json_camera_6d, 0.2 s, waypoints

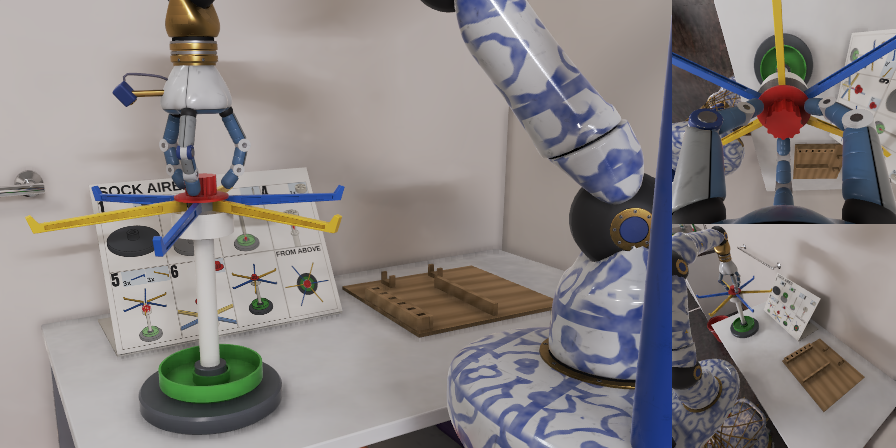R -179 -58 897, 1 97 23, 8 -23 97, 54, tips 0 -35 146, 30 17 146, -31 17 146. Base. Camera 1217, -1 -98 -22
{"arm": {"position": [-0.179, -0.058, 0.897], "rotation": [-0.997, -0.010, 0.082, 0.082, -0.227, 0.970], "gripper": 0.054, "thumb": [0.000, -0.035, 0.146], "index": [0.030, 0.017, 0.146], "middle": [-0.031, 0.017, 0.146]}, "base": [0.000, 0.000, 0.000]}

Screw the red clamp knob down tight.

{"arm": {"position": [-0.180, -0.059, 0.898], "rotation": [-0.913, 0.098, -0.396, -0.408, -0.205, 0.890], "gripper": 0.054, "thumb": [0.000, -0.035, 0.146], "index": [0.030, 0.018, 0.146], "middle": [-0.031, 0.017, 0.146]}, "base": [0.000, 0.000, 0.000]}
